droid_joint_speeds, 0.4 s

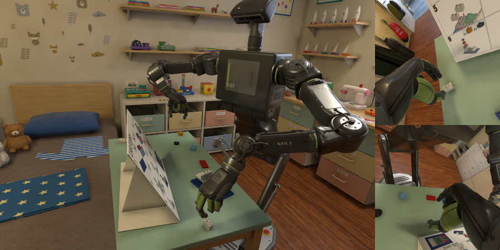R joints 63 68 -66 123 115 -81 -70, 292 -203 215, 0 0 -100, -53 85 0, 34, tips 15 13 125, 15 81 126, 6 44 75, -10 40 66, -21 39 60. L joints 53 50 -73 99 38 -55 48, 528 220 71, -1 1 -100, -99 16 1, 32, tips 15 -23 125, 23 -70 125, 7 -71 125, -10 -41 66, -21 -39 60. Torso joints 410. Base. Camera 977 558 553, -66 -67 -35, -72 69 4

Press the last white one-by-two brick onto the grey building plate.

[0.00, 0.00, 0.00, 0.00, 0.00, 0.00, 0.00, 0.64, 0.000, 0.000, 0.000, 0.000, 0.000, 0.000, 0.000, 0.000, 0.000, 0.000, 0.000, 0.000, 0.000, 0.000, 0.000, -0.01, -0.01, 0.00, -0.04, 0.01, 0.03, -0.02, 0.66, 0.000, 0.000, 0.000, 0.000, 0.000, 0.000, 0.000, 0.000, 0.000, 0.000, 0.000, 0.000, 0.000, 0.000, 0.000, 0.000, 0.000, 0.000, 0.000]
